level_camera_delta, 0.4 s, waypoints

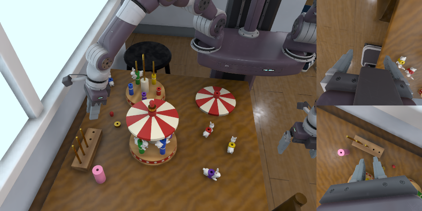R -232 634 559, -27 95 -13, -45 0 89, 26. L 469 702 446, 0 100 0, -99 0 16, 94. Base. Camera 829, 0 73 68, 100 0 0

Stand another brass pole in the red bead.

R479514482497501504500 L500500500500500500500 B500500500
